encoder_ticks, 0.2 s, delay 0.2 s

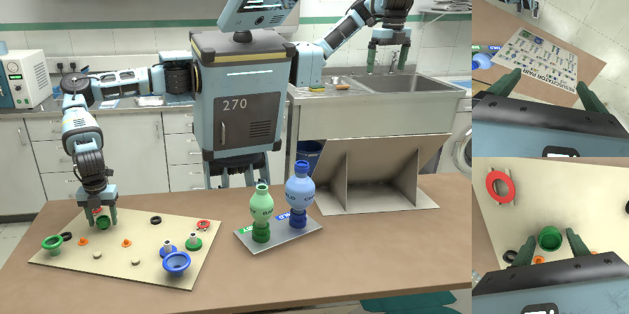R joints 101 93 -119 103 83 -62 25, 294 -559 35, 0 1 -100, 23 97 0, 61. L joints 8 130 22 104 133 -95 25, 339 391 462, 0 0 -100, 0 100 0, 110. Torso joints 503. Base. Camera 1298 -424 700, -86 27 -43, 30 95 -1
3198,3107,695,3221,2995,1343,2331,61,2143,3521,2303,3237,3559,968,2337,110,503,0,0,2048

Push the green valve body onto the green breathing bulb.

3198,3107,695,3221,2995,1343,2331,32,2143,3521,2303,3237,3559,968,2337,110,503,0,0,2048
